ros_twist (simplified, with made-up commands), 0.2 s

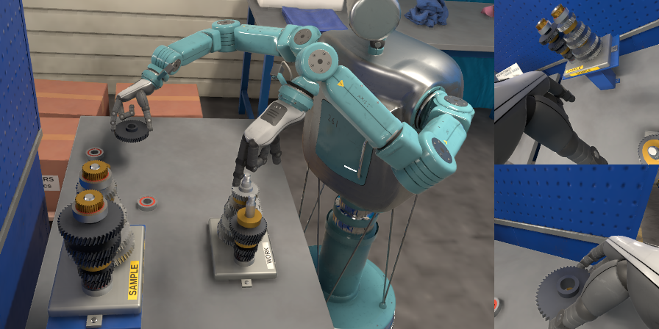R 608 -367 124, 30 59 -74, 89 -45 1, 58, tips 13 -3 125, 14 94 126, 6 45 62. L 623 180 322, 0 -2 -100, -99 -15 1, 67, tips 15 9 124, 15 -102 125, 6 -44 74. Base. Camera 1165 768 879, -54 -62 -57, -79 61 10

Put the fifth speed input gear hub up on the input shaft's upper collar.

right_twist: {linear: {x: -0.013, y: 0.216, z: 0.079}, angular: {x: 0.01, y: -0.01, z: 0.04}}
right_gripper: {position: 0.043}
right_thumb: {thumb_x: 0.000, thumb_y: 0.000, thumb_z: 0.000}
right_index: {index_x: 0.000, index_y: 0.000, index_z: 0.000}
right_middle: {middle_x: 0.000, middle_y: 0.000, middle_z: 0.000}
left_twist: {linear: {x: 0.004, y: 0.001, z: 0.015}, angular: {x: 0.03, y: -0.02, z: 0.04}}
left_gripper: {position: 0.066}
left_thumb: {thumb_x: 0.000, thumb_y: 0.000, thumb_z: 0.000}
left_index: {index_x: 0.000, index_y: 0.000, index_z: 0.000}
left_middle: {middle_x: 0.000, middle_y: 0.000, middle_z: 0.000}
cmd_vel: {linear: {x: 0.000, y: 0.000}, angular: {z: 0.00}}
